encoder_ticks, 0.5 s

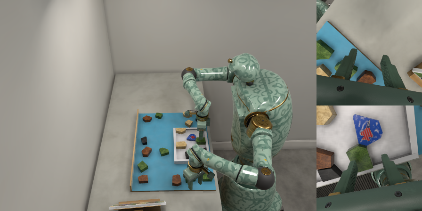R joints 103 3 -91 110 -123 108 79, 347 58 71, 0 0 -100, -11 -99 0, 46. L joints 112 85 -93 114 134 -118 13, 409 439 104, 0 0 -100, 83 56 0, 46. Torso joints 256. Base. Camera 518 1443 1379, 4 -78 -62, -100 -2 -4
3224,2077,1016,3296,650,3273,2946,46,3317,3020,985,3344,3567,705,2191,46,256,0,0,2048

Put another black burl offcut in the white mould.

3186,2361,1055,3539,610,3333,3255,46,3317,3020,985,3344,3568,705,2192,46,256,0,0,2048
